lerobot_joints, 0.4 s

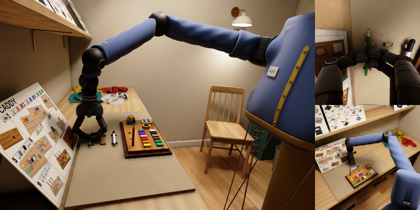R joints 103 18 -127 76 -61 19 -38, 914 -131 823, 0 0 -100, -99 -14 0, 1, tips 0 -13 158, 15 10 160, -15 10 160. Torso joints 658. Base. Camera 740 645 1237, -15 -94 -30, -99 13 8
{"j1.pos": 103.0, "j2.pos": 17.9, "j3.pos": -126.6, "j4.pos": 76.5, "j5.pos": -61.2, "j6.pos": 19.1, "j7.pos": -38.3, "grip.pos": 0, "thumb_x.pos": 0.0, "thumb_y.pos": -12.9, "thumb_z.pos": 157.9, "index_x.pos": 15.2, "index_y.pos": 10.4, "index_z.pos": 159.7, "middle_x.pos": -15.2, "middle_y.pos": 10.1, "middle_z.pos": 159.8, "t1.pos": 658.0, "forward.pos": 0.0, "left.pos": 0.0, "turn_left.pos": 0.0}

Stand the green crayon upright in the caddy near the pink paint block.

{"j1.pos": 103.5, "j2.pos": 18.0, "j3.pos": -126.4, "j4.pos": 76.7, "j5.pos": -61.6, "j6.pos": 19.3, "j7.pos": -38.4, "grip.pos": 0, "thumb_x.pos": 0.0, "thumb_y.pos": -11.4, "thumb_z.pos": 156.8, "index_x.pos": 15.2, "index_y.pos": 8.6, "index_z.pos": 159.0, "middle_x.pos": -15.2, "middle_y.pos": 7.3, "middle_z.pos": 159.2, "t1.pos": 658.0, "forward.pos": 0.0, "left.pos": 0.0, "turn_left.pos": 0.0}
